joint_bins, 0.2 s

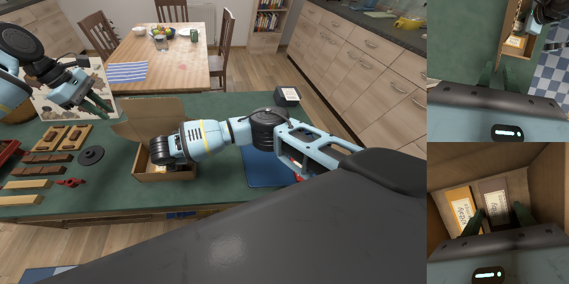R joints 96 4 -98 81 53 -81 100, 511 29 21, 29 -8 -95, -27 -96 0, 68. L joints 110 28 -67 60 94 -97 -73, 633 194 258, -7 -34 -94, -97 26 -3, 25. Torso joints 402. Base. Head -19 54. Camera 185 -24 578, 56 -19 -81, -32 -95 0

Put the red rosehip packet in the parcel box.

137 130 129 137 136 122 131 158 129 128 128 129 128 128 128 58 127 128 128 128 128 128
